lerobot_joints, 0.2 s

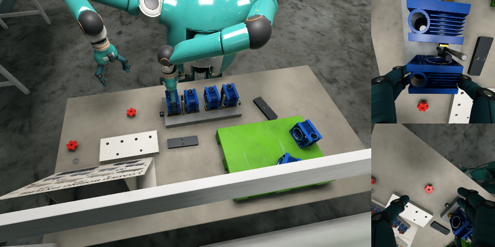R joints 69 113 -48 129 112 -85 -102, 308 -379 223, 0 0 -100, -77 64 0, 95, tips 0 -57 145, 12 56 147, -12 56 147. L joints 120 14 -93 91 -75 70 110, 345 -139 119, 5 1 -100, 97 22 5, 78, tips 0 50 145, 12 -46 147, -12 -46 146. Torso joints 471. Base. Camera 882 -48 822, -50 -3 -87, -4 100 -1
{"right_j1.pos": 68.8, "right_j2.pos": 113.3, "right_j3.pos": -48.2, "right_j4.pos": 129.1, "right_j5.pos": 111.9, "right_j6.pos": -85.2, "right_j7.pos": -101.9, "right_grip.pos": 76, "right_thumb_x.pos": 0.0, "right_thumb_y.pos": -56.7, "right_thumb_z.pos": 145.3, "right_index_x.pos": 11.5, "right_index_y.pos": 55.8, "right_index_z.pos": 146.8, "right_middle_x.pos": -11.5, "right_middle_y.pos": 55.8, "right_middle_z.pos": 146.7, "left_j1.pos": 120.2, "left_j2.pos": 13.9, "left_j3.pos": -93.2, "left_j4.pos": 90.9, "left_j5.pos": -75.4, "left_j6.pos": 69.7, "left_j7.pos": 110.3, "left_grip.pos": 62, "left_thumb_x.pos": 0.0, "left_thumb_y.pos": 49.6, "left_thumb_z.pos": 145.3, "left_index_x.pos": 11.5, "left_index_y.pos": -45.7, "left_index_z.pos": 146.5, "left_middle_x.pos": -11.5, "left_middle_y.pos": -45.7, "left_middle_z.pos": 146.3, "t1.pos": 470.6, "forward.pos": 0.0, "left.pos": 0.0, "turn_left.pos": 0.0}

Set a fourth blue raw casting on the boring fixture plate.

{"right_j1.pos": 68.8, "right_j2.pos": 113.3, "right_j3.pos": -48.2, "right_j4.pos": 129.1, "right_j5.pos": 111.9, "right_j6.pos": -85.2, "right_j7.pos": -101.9, "right_grip.pos": 76, "right_thumb_x.pos": 0.0, "right_thumb_y.pos": -57.2, "right_thumb_z.pos": 145.4, "right_index_x.pos": 11.5, "right_index_y.pos": 56.6, "right_index_z.pos": 146.7, "right_middle_x.pos": -11.5, "right_middle_y.pos": 56.6, "right_middle_z.pos": 146.5, "left_j1.pos": 119.6, "left_j2.pos": 13.6, "left_j3.pos": -93.8, "left_j4.pos": 90.8, "left_j5.pos": -76.0, "left_j6.pos": 69.1, "left_j7.pos": 110.5, "left_grip.pos": 50, "left_thumb_x.pos": 0.0, "left_thumb_y.pos": 11.3, "left_thumb_z.pos": 137.7, "left_index_x.pos": 11.5, "left_index_y.pos": -14.3, "left_index_z.pos": 141.6, "left_middle_x.pos": -11.5, "left_middle_y.pos": -14.2, "left_middle_z.pos": 141.3, "t1.pos": 470.7, "forward.pos": 0.0, "left.pos": 0.0, "turn_left.pos": 0.0}
